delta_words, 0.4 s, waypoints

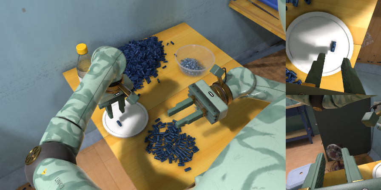R 77 554 396, -88 11 -47, -47 -3 88, 30. L -94 657 495, 0 100 0, -84 0 -54, 30. Camera 728, -1 76 65, 100 2 0

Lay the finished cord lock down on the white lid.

R right 1 near 1 tipright 1 L up 18 tipaway 0
